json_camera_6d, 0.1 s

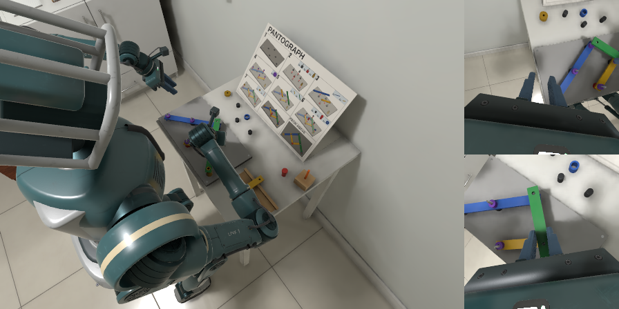R -67 -53 1040, 10 0 100, 99 8 -10, 21. L -223 -252 1094, 52 35 78, 18 85 -49, 27. Base. Camera 928, -4 -50 -87
{"right": {"position": [-0.067, -0.053, 1.040], "rotation": [0.077, -0.997, -0.008, 0.992, 0.078, -0.099], "gripper": 0.021}, "left": {"position": [-0.223, -0.252, 1.094], "rotation": [0.838, -0.394, -0.378, 0.178, 0.851, -0.493], "gripper": 0.027}, "base": [0.000, 0.000, 0.000]}

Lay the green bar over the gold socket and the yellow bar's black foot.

{"right": {"position": [-0.066, -0.052, 1.041], "rotation": [0.078, -0.997, -0.008, 0.992, 0.078, -0.099], "gripper": 0.015}, "left": {"position": [-0.223, -0.253, 1.094], "rotation": [0.838, -0.394, -0.378, 0.178, 0.851, -0.493], "gripper": 0.027}, "base": [0.000, 0.000, 0.000]}
